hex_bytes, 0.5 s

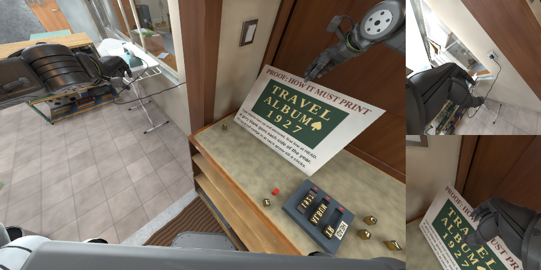R 363 226 459, -32 95 5, 48 11 87, 44, tips 12 11 105, 17 68 105, 3 67 105, -11 68 102, -23 70 91. L -244 224 422, 3 88 47, -4 47 -88, 20, tips 12 -17 105, 12 -61 106, 5 -37 62, -8 -34 55, -18 -33 50. Base. Camera 539, 0 76 65, 100 0 0

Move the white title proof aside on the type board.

696A717457A68F1BCB75A800800800800800800800800800800800800800800800800800800800800800C34800800800800800800800800800800800800800800800800800800
